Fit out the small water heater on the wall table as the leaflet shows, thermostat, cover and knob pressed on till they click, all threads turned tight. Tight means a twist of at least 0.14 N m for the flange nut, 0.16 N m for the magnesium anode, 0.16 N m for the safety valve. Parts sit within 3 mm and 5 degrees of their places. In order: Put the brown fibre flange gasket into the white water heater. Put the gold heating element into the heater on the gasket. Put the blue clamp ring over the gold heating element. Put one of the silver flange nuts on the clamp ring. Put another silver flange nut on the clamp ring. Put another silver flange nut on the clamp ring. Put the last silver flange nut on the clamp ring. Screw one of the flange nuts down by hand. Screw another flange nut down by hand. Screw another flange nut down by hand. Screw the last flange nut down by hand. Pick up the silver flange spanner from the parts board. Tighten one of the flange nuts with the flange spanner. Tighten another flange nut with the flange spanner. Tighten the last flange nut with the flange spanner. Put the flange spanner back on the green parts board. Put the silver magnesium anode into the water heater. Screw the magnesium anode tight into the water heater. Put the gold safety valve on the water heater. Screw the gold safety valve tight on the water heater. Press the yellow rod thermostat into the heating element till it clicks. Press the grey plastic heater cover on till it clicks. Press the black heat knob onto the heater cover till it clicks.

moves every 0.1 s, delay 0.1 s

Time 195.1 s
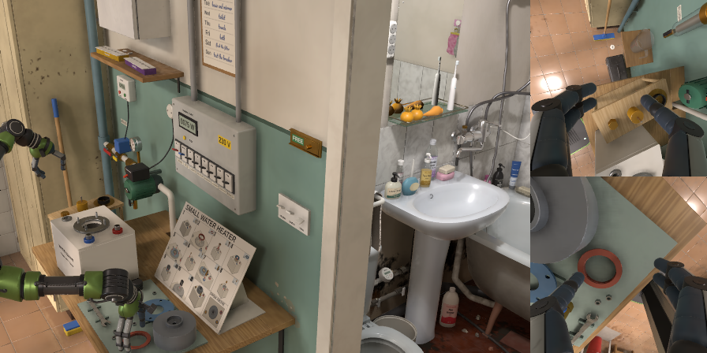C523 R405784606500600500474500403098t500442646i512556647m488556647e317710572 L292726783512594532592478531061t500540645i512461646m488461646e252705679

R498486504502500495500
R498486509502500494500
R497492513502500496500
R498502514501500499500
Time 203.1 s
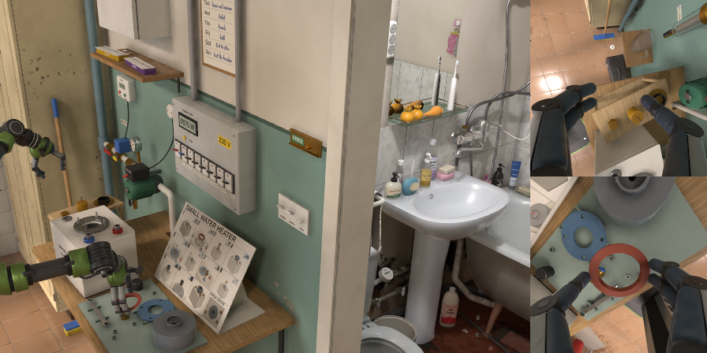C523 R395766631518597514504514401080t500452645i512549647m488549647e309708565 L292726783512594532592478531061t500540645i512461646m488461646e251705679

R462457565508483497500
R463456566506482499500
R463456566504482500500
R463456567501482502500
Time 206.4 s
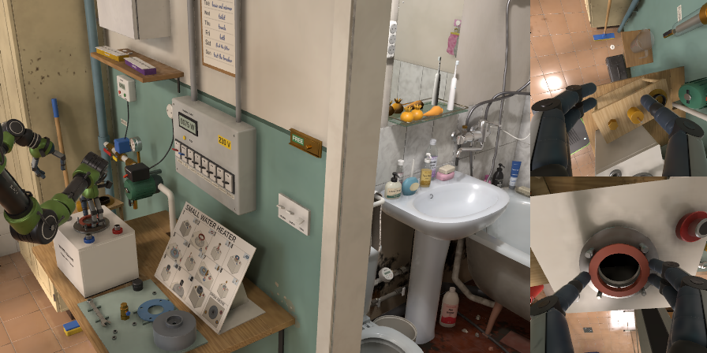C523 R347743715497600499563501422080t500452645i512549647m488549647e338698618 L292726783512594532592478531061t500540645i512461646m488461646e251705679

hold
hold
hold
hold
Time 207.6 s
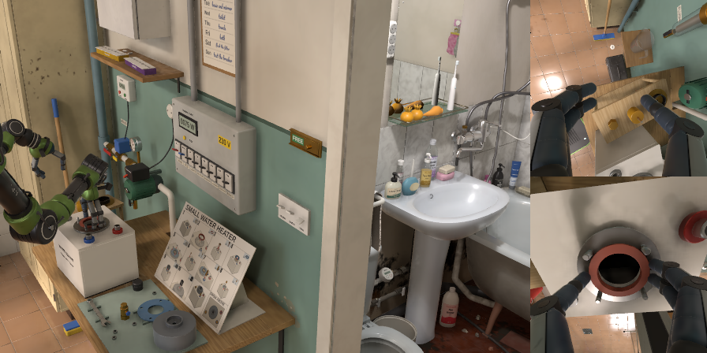C523 R347744715498600499562500422081t500451645i512549646m488549646e338698618 L292726783512594532592478531061t500540645i512461646m488461646e251705679

R501500498t500497500i500503500m500503500
Rt500496500i500505500m500505500
Rt500493500i500508500m500506500
R500500498i500508500
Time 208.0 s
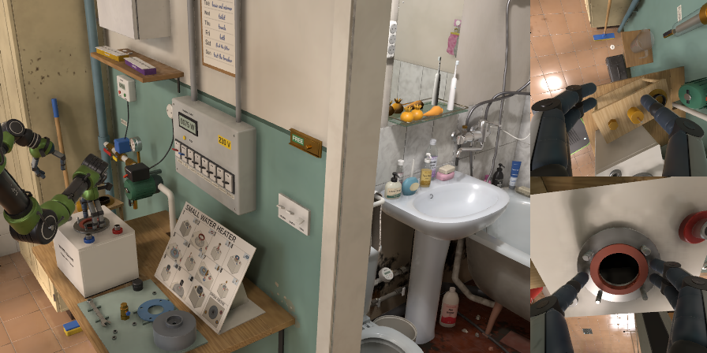C523 R347744715498600499563500422087t500448645i512552646m488552647e338699618 L292726783512594532592478531061t500540645i512461646m488461646e251705679

Ri500507500
Ri500505500
Ri500501500
Ri500498500m500501500
Ri500497500
Ri500497500
Rm500501500
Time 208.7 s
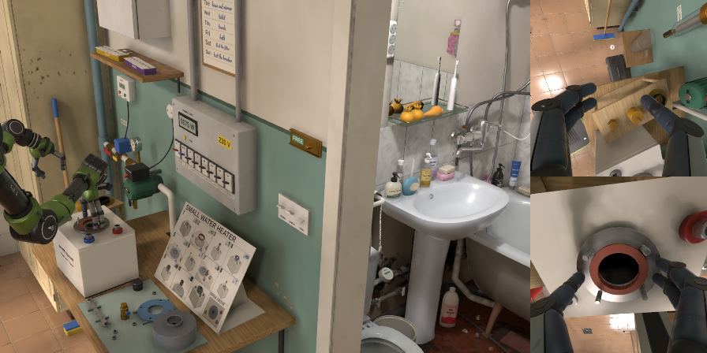C523 R347744715498600499563500422096t500443645i512557646m488555647e338699618 L292726783512594532592478531061t500540645i512461646m488461646e251705679

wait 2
R500488498m500501500 L510502499500498500500
R501477498501500500500t500496500i500503500m500506500 L522506500499496499500
R505467493504502499500t500488500i500512500m500513500 L541512502496493499500
R512466485509505497500t500485501i500514501m500514501 L556517504493489498500
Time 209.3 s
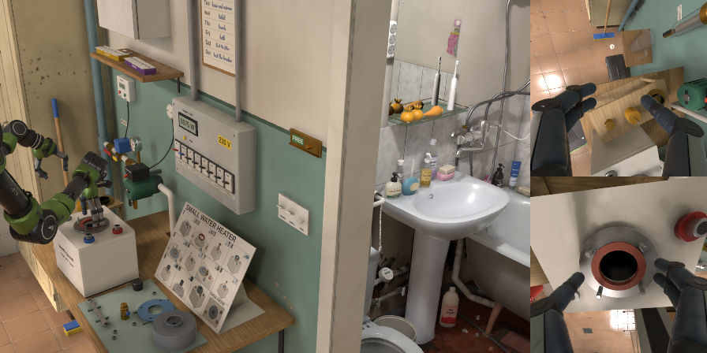C523 R347740715498600500563501422100t500441646i512558646m488559647e338699618 L296728783512594531591478534061t500540645i512461646m488461646e252705679

R523473471513508495500m500511500 L568521505489485499500
R534482459515511493500t500492500i500507500m500507500 L574522505486482500500
R545490447516514492500 L573521504484481501500
R551495440516516491500 L567520504485482502500
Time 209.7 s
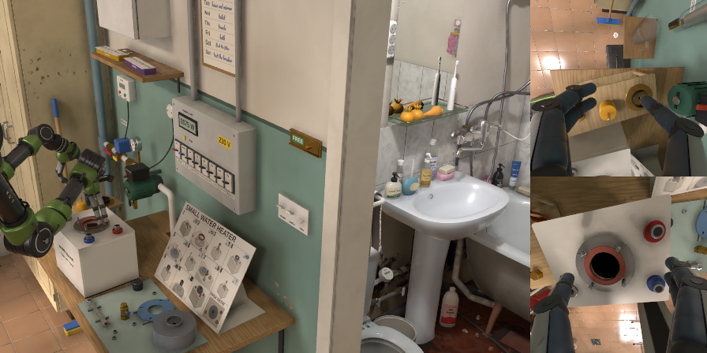C523 R355732707504599513556509417126t500426646i512572647m488573647e337703608 L316735786508598520584483551061t500540645i512461646m488461646e261701686

R555498436515518491500i500501500 L556520503486485503500
R555499435514518491500 L544521502488488504500
R556499435511519492500 L531520501490491504500
R556498435508519494500 L520519501493493503500
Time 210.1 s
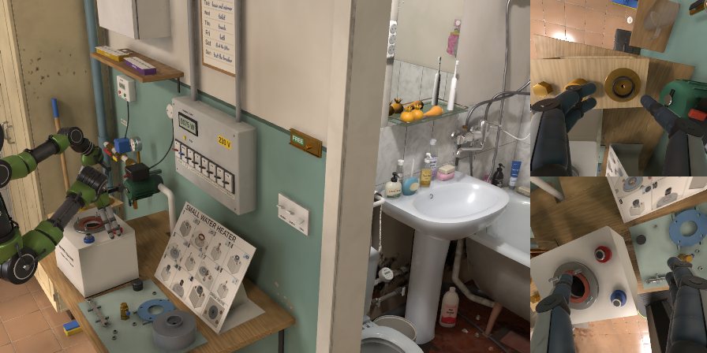C523 R373732688517595528540519411126t500424646i512574647m488574647e333709586 L334742787502600505575495566061t500540645i512461646m488461646e274691697

R556498436505519496500 L510513500
R556499438503518498500
R552499442501516500500 L501502499
R548499447499513502500 L500500499500500500500
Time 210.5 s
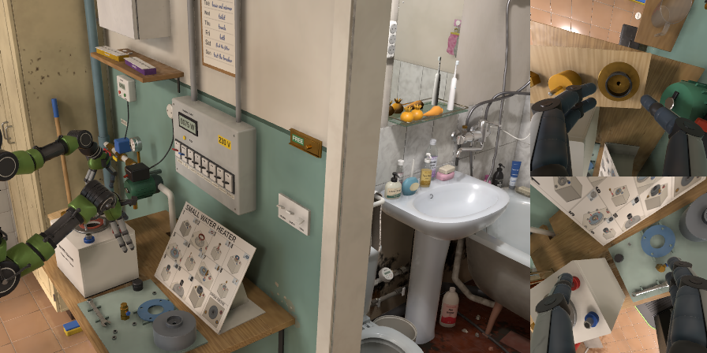C523 R392731668526592530522524406126t500424646i512574647m488574647e326710574 L338746787500600500572500569061t500540645i512461646m488461646e279686701

R540499456498510503500
R533499464497507503500
R523500474497505502500
R516499482498503502500
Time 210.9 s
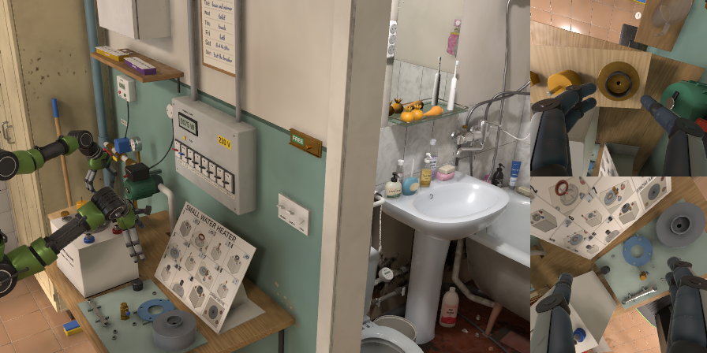C523 R405731654526593525511523403126t500424646i512574647m488574647e326710574 L338746787500600500572500569061t500540645i512461646m488461646e279686702

hold
hold
hold
hold
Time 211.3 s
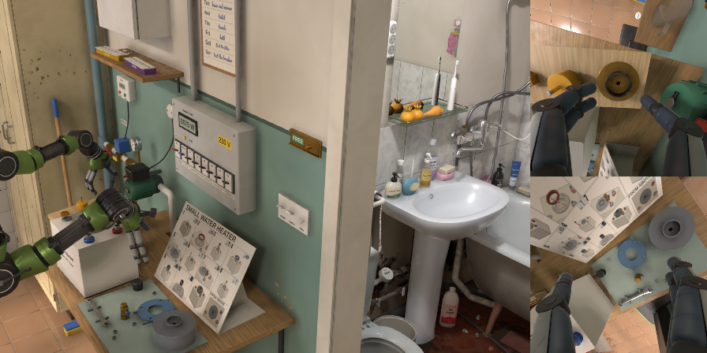C523 R408731651525594524509522403126t500424646i512574647m488574647e327710575 L338746787500600500572500569061t500540645i512461646m488461646e279686702

L499509499
L499518500
L499526500
L499527500
L499522499
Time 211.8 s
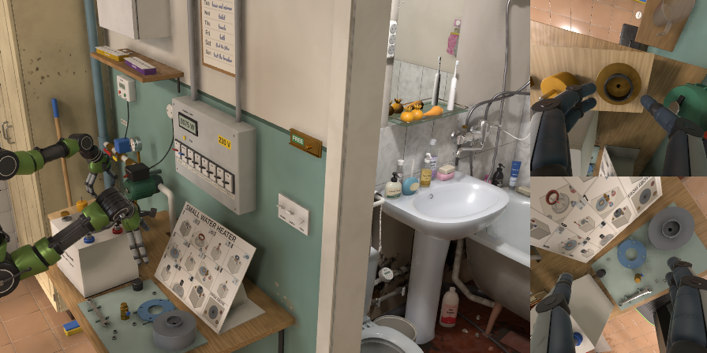C523 R408731651525594524509522403126t500424646i512574647m488574647e327710575 L338751787500600500572500569061t500540645i512461646m488461646e279685702

L499516499
hold
hold
hold
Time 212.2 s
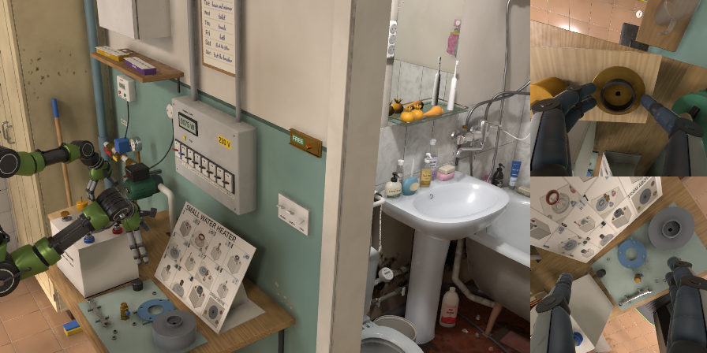C523 R408731651525594524509522403126t500424646i512574647m488574647e327710575 L338757787500600500572500569061t500540645i512461646m488461646e280684703

hold
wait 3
Lt500492500i500508500m500508500
Lt500488500i500512500m500512500
Lt500488500i500512500m500512500
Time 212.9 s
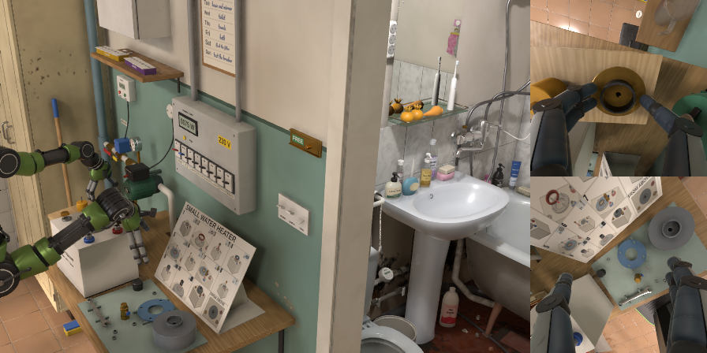C523 R408731651525594524509522403126t500424646i512574647m488574647e327710575 L338758787500600500572500569055t500536645i512464647m488464647e280684703

Lt500497500i500502500m500502500
Lt500493498i500504499m500504499
Lt500487496i500509498m500509498
Lt500484495i500512497m500512497
Lt500484496i500513497m500514497
hold
Li500513497
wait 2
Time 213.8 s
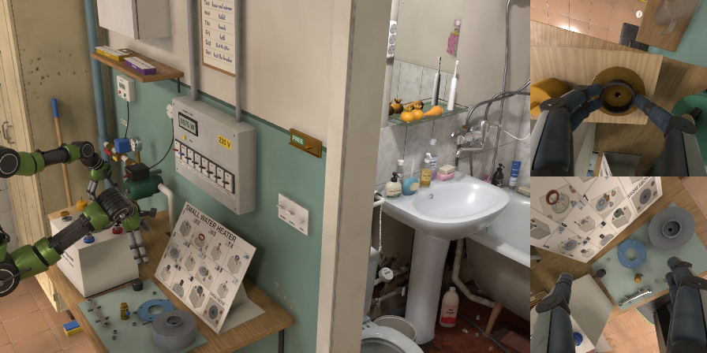C523 R408731651525594524509522403126t500424646i512574647m488574647e327710575 L338758787500600500572500569042t500530645i512470646m488470646e280684703

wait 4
L500495498
L499490498
L500479498
L499468499
L500454499
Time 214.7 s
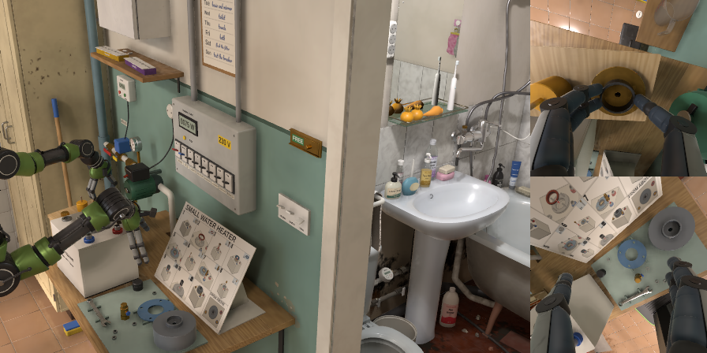C523 R408731651525594524509522403126t500424646i512574647m488574647e327710575 L338755787500600500572500569042t500530645i512470646m488470646e279685702

L499444499
L499438499499500500500
L499437499
L499436499
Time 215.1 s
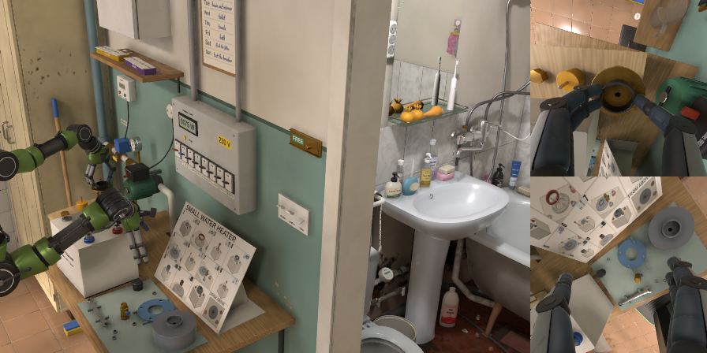C523 R408731651525594524509522403126t500424646i512574647m488574647e327710575 L338738787500600500572500569042t500530645i512470646m488470646e279686701

L500437498500501500500
L500441491500505500500
L502448481500510500500
L503458462500516500500
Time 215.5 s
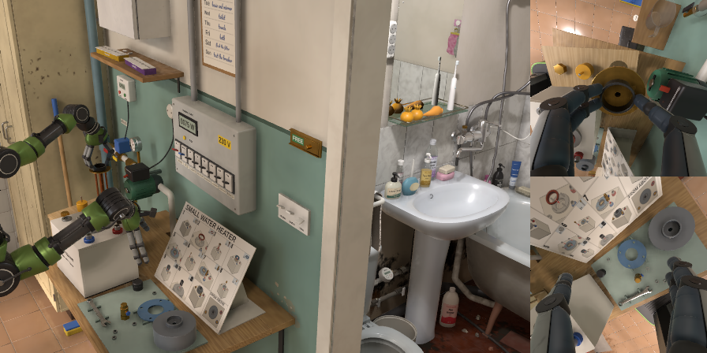C523 R408731651525594524509522403126t500424646i512574647m488574647e327710575 L338719786500600500574500567042t500530645i512470646m488470646e280684703

L505466445500521500500
L507471430499526500500
L508472422499530500500
L509472417499533501500
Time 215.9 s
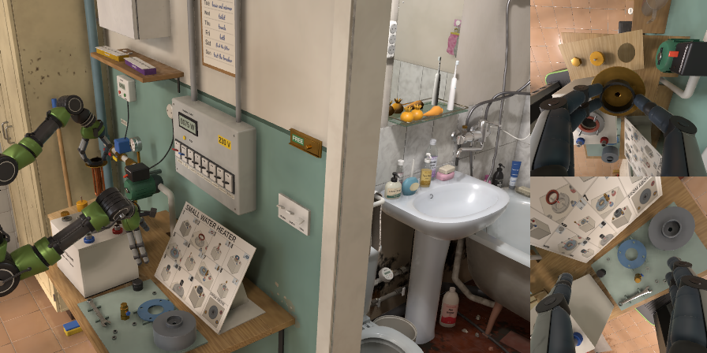C523 R408731651525594524509522403126t500424646i512574647m488574647e327710575 L340708770501600500587499549042t500530645i512470646m488470647e279688698

L509473415499534501500
L509476415499534500500
L508480416499533500500
L507484421499530500500
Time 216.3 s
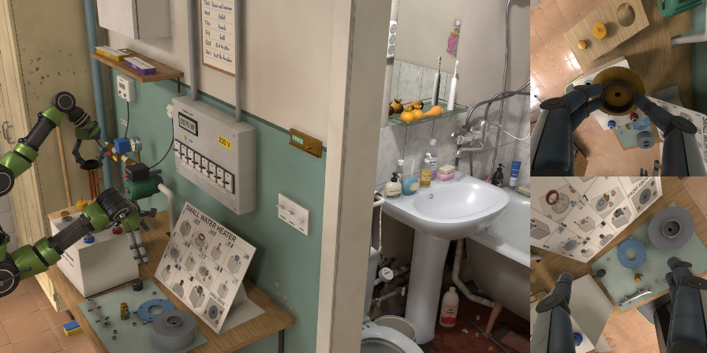C523 R408731651525594524509522403126t500424646i512574647m488574647e327710575 L344700743500600501599500514042t500530645i512470646m488470647e279694689

L507488429499526500500
L505493442499521500500
L504498454499516500500
L503506469499512500500
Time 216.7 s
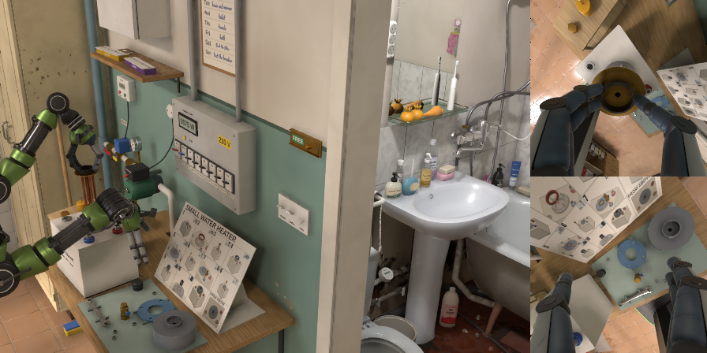C523 R408731651525594524509522403126t500424646i512574647m488574647e327710575 L346697721500600501599500486042t500530645i512470646m488470647e280697681

L502511480499509500500
L500511489
hold
hold
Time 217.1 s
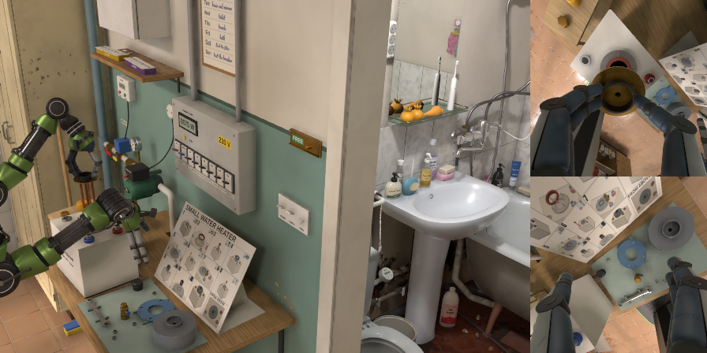C523 R408731651525594524509522403126t500424646i512574647m488574647e327710575 L347700715500600500597500477042t500530645i512470646m488470647e279699677

hold
L499499499
hold
hold
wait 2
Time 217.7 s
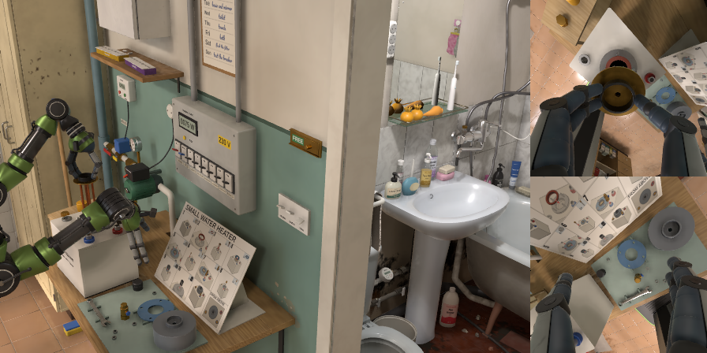C523 R408731651525594524509522403126t500424646i512574647m488574647e327710575 L347700715500600500597500476042t500530645i512470646m488470647e278699676

L498499500
hold
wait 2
L499506499500500501500
L500514499500502501500
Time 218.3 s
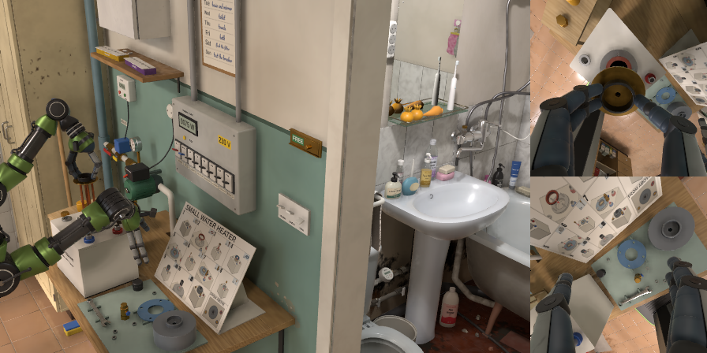C523 R408731651525594524509522403126t500424646i512574647m488574647e327710575 L347701715500600500597500476042t500530645i512470646m488470647e278699676

L500524499500508501500
L500530499501515500500
L499534499501520500500
L499535499500522500500
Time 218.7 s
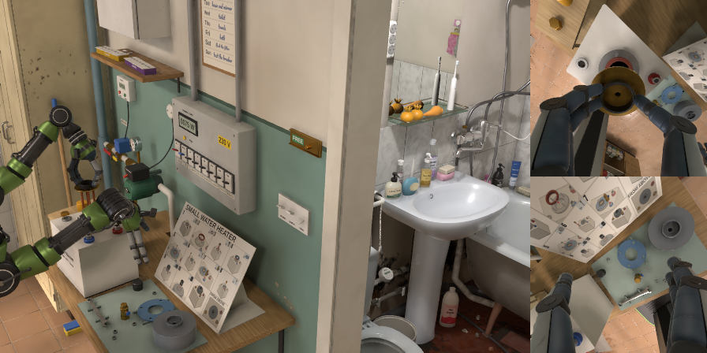C523 R408731651525594524509522403126t500424646i512574647m488574647e327710575 L347709715499600500594501467042t500530645i512470646m488470647e276701675

L499535499500523500500
L499535499500523499500
L498536499500524499500
L498536499500524500500
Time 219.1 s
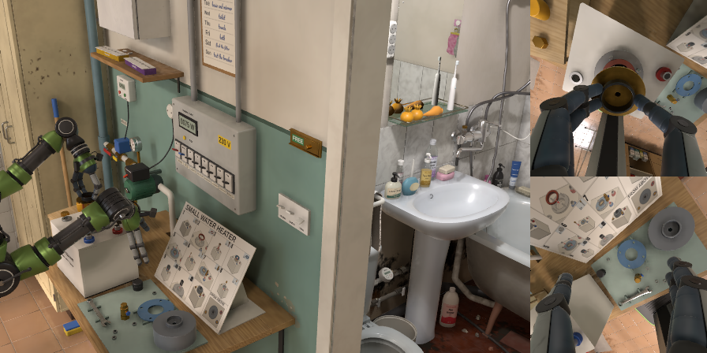C523 R408731651525594524509522403126t500424646i512574647m488574647e327710575 L347721715499600501583501444042t500530645i512470646m488470647e274702674

L498536499500524500500
L499534499500522500500
L499528499500516500500
L499521499
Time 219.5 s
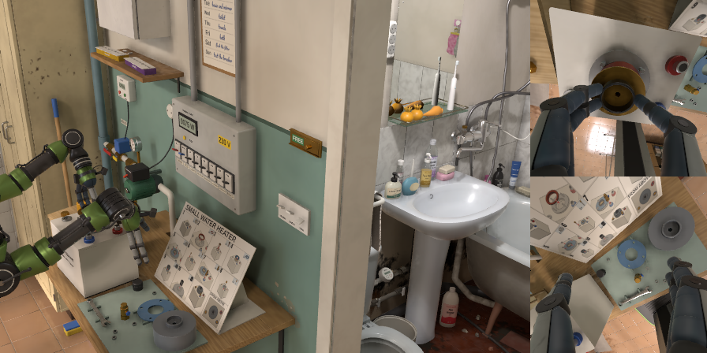C523 R408731651525594524509522403126t500424646i512574647m488574647e327710575 L347733715499600501566501425042t500530645i512470646m488470647e273702673

hold
L499505499
hold
L499499499
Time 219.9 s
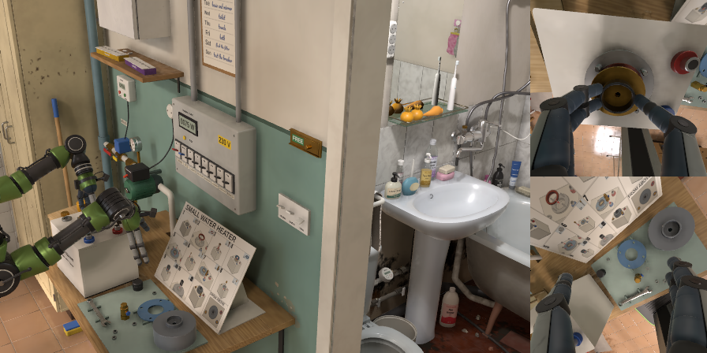C523 R408731651525594524509522403126t500424646i512574647m488574647e327710575 L347737715499600501562501422042t500530645i512470646m488470647e273702673

hold
hold
hold
L499499498
L500501498
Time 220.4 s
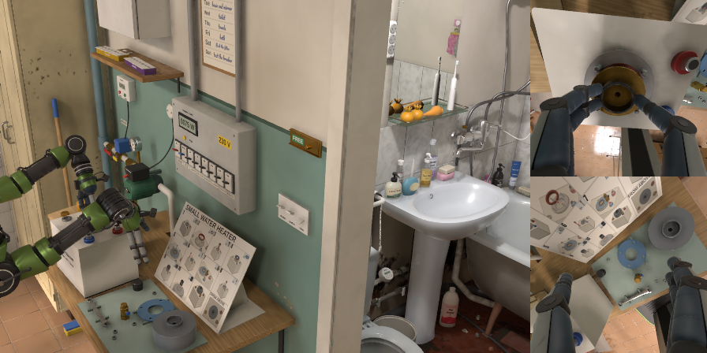C523 R408731651525594524509522403126t500424646i512574647m488574647e327710575 L347737715499600501562501422042t500530645i512470646m488470647e273702673

L500503498499500500500
L500506499
L499507499
L499508499
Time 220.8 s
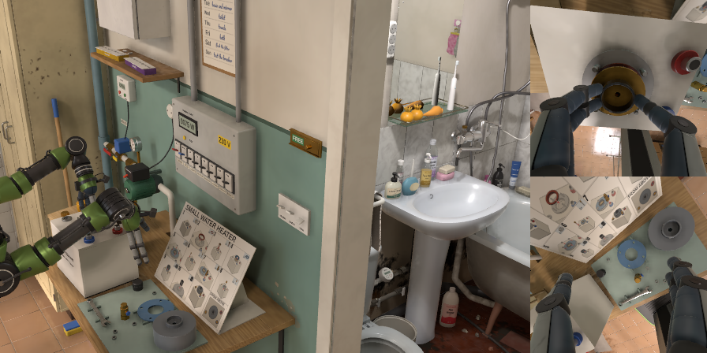C523 R408731651525594524509522403126t500424646i512574647m488574647e327710575 L347739714499600500562501422042t500530645i512470646m488470647e273702673

L499508499
L499507499
L499504499
hold
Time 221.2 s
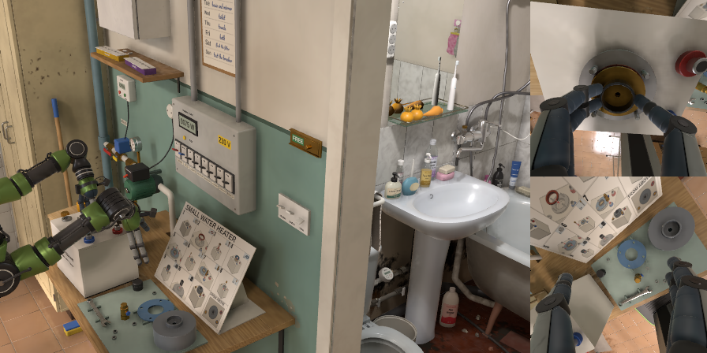C523 R408731651525594524509522403126t500424646i512574647m488574647e327710575 L347742714499600500562500422042t500530645i512470646m488470647e273703673

hold
hold
L499500500t500489498i500510498m500511498
Lt500496499i500503499m500504499
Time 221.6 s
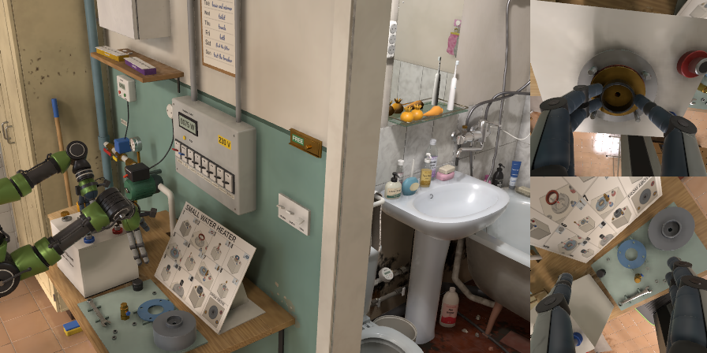C523 R408731651525594524509522403126t500424646i512574647m488574647e327710575 L347742714499600500562500422042t500530645i512470646m488470647e273703672

Lt500501500i500499500m500499500
L499499499t500502500i500498500m500498500
Lt500503500i500497500m500497500
Lt500504500i500496500m500496500
Lt500506500i500493500m500493500
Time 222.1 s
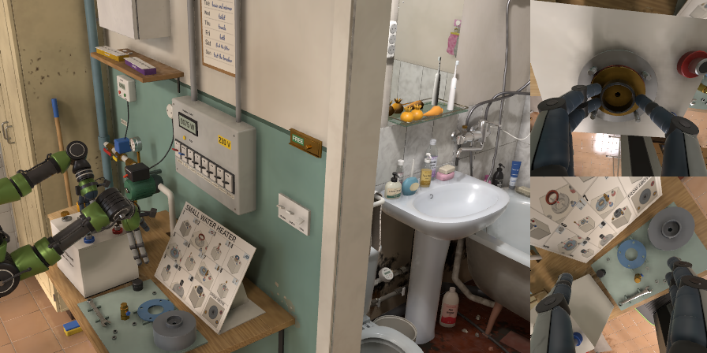C523 R408731651525594524509522403126t500424646i512574647m488574647e327710575 L347742714499600500562500422048t500533645i512468646m488468647e273703673

Li500495500m500495500
hold
Lt500502500
Lm500499500
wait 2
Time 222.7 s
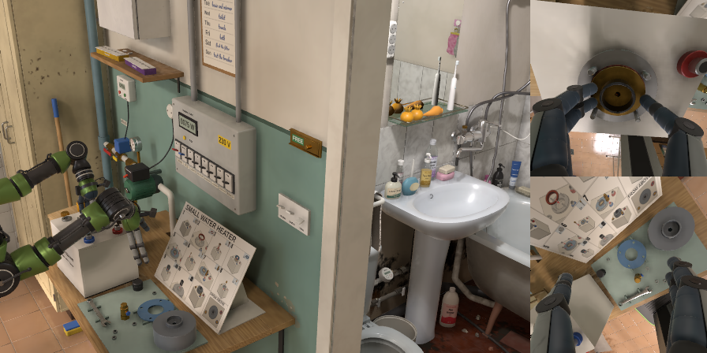C523 R408731651525594524509522403126t500424646i512574647m488574647e327710575 L347743714499600500562500422059t500539645i512463646m488462647e273703672

R500510500498496499500 L499488500
R501523501496490499500 L498477500501499499500t500496500i500504500m500504500
R503541502492480498500 L494467504503496497500t500495500i500505500m500505500
R504553503489471498500 L488467508506491494500m500505500
R505561504486463499500 L475473519508484491500t500495500i500505500m500505500
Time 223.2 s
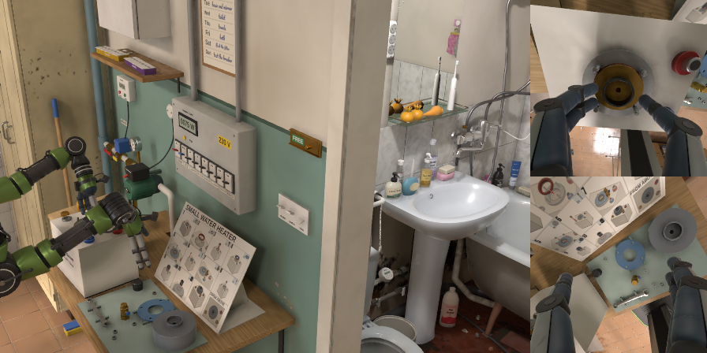C523 R408737651524595522518518403126t500424646i512574647m488574647e328710575 L347737715500600501563501422054t500536645i512465646m488465647e273703673

R505565504484458501500 L463481530510478489500t500495500i500505500m500505500
R506566505483455504500 L450488541512472487500i500503500m500503500
R505565505483455506500 L442492548513468486500i500502500m500502500
R505562505485458508500 L437495553512464486500t500495499i500504499m500504499
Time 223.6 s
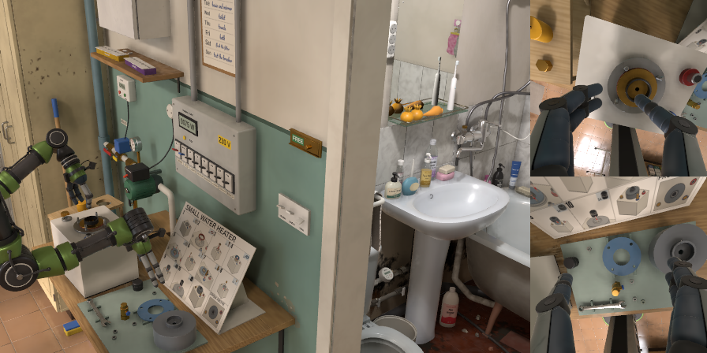C523 R410758652516598514557503418126t500424646i512574647m488574647e339709582 L338730723510599512578500437044t500531645i512470646m488470647e263706668

R503557504487463508500 L436496554511462487500t500499500i500501500m500501500
R502547502490472508500 L436496555508461488500t500501500
R500535500493481506500 L436496555506461488500t500502501
R500521499496489504500 L436496556503462489500
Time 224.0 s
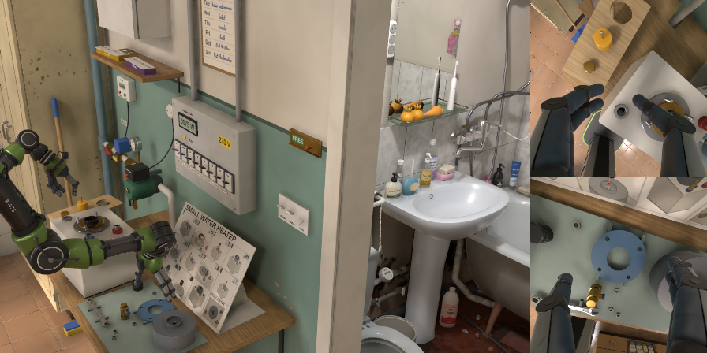C523 R412777654504600503586498450126t500424646i512574647m488574647e355703594 L318728741516594529596492473040t500529645i512472646m488471646e251709660

R499510499 L437496555500464490500
L441496552498468492500
L447496547496473494500
L455497540495480496500
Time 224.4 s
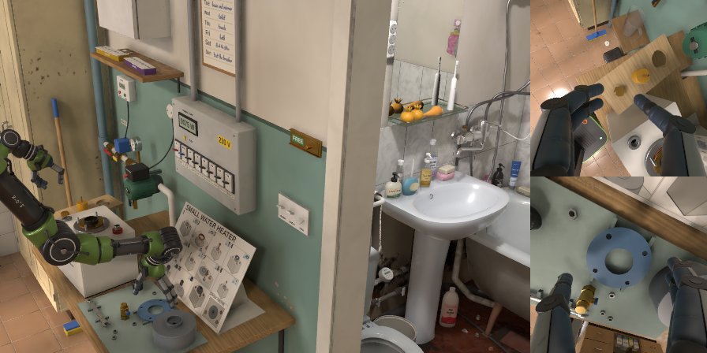C523 R412783654500600500591500458126t500424646i512574647m488574647e360701598 L298727758514592536597481512041t500530646i512472646m488471647e248709659

L464497532496485498500
L474498523497490499500
L483499515498493499500
L490498508
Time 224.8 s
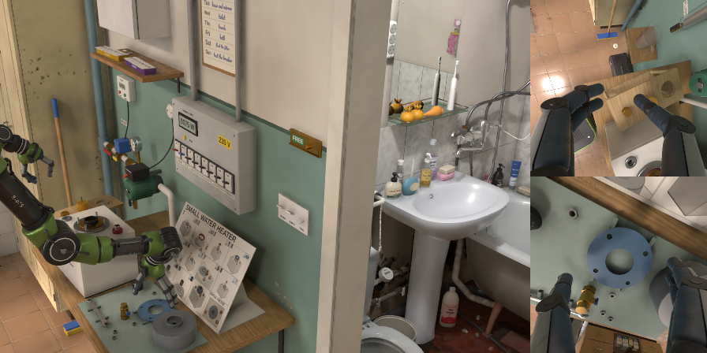C523 R412783654500600500591500458126t500424646i512574647m488574647e360701598 L285727770511594533592478532041t500530646i512472646m488471647e248708666

hold
hold
hold
hold
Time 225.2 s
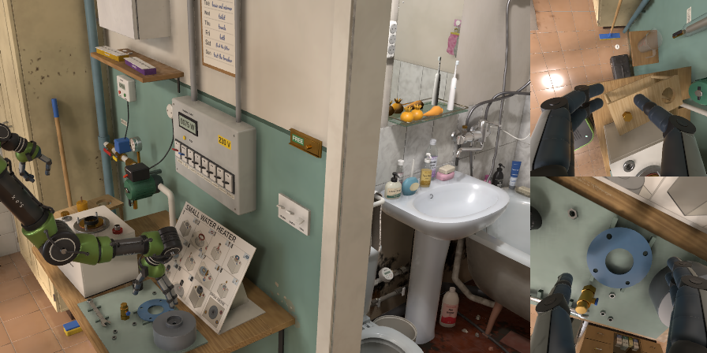C523 R412783654500600500591500458126t500424646i512574647m488574647e360701598 L283726772510594533591478535041t500530646i512472646m488471647e248708668

hold
hold
L501499499
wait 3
R500509499
R500518499
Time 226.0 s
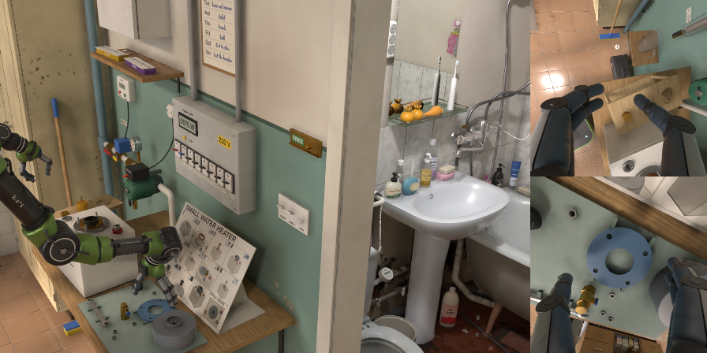C523 R412783654500600500591500458126t500424646i512574647m488574647e360701598 L283726772510594533591478535041t500530646i512472646m488471647e248708668

R501526499
R500527499
R500523499
R500516499
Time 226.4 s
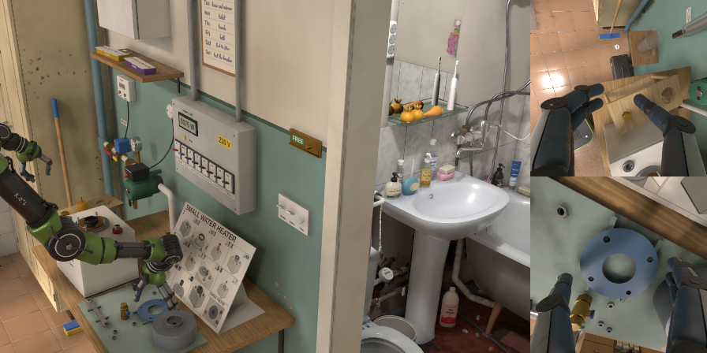C523 R412791654500600499591500458126t500424646i512574647m488574647e364699600 L283726772510594533591478535041t500530646i512472646m488471647e248708668

R499509499
hold
L499500498
hold
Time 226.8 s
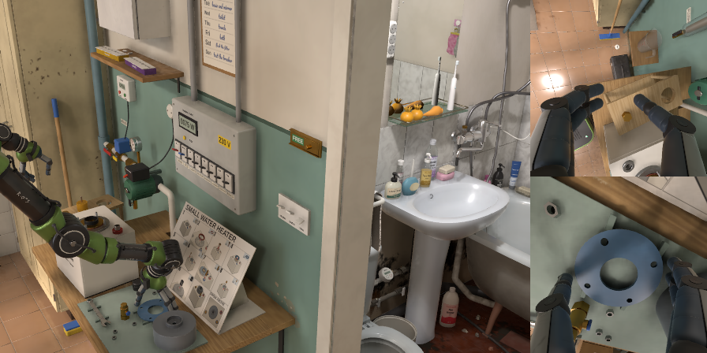C523 R412794654500600500591500458126t500424646i512574647m488574647e366697602 L283726772510594533591478535041t500530646i512472646m488471647e248708668

hold
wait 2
Rt500509500i500491500m500491500 L499499499
Rt500512500i500488500m500488500
Ri500489499
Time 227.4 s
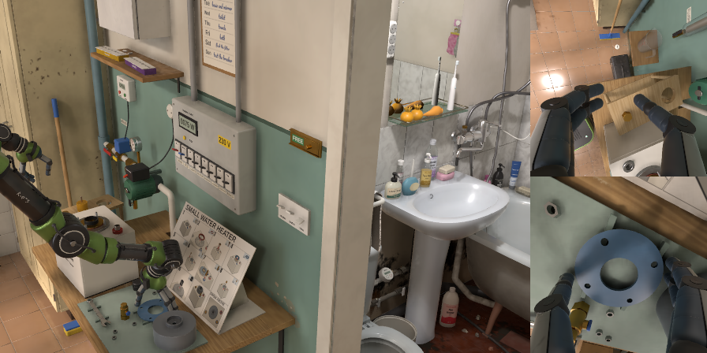C523 R412794654500600500591500458123t500429647i512569647m488569648e366697602 L283726772510594533591478535041t500530646i512472646m488471647e248708667

Rt500509499i500498500m500498500
Rt500502501
Rt500506503i500495503m500495502
Rt500508504i500489503m500490503
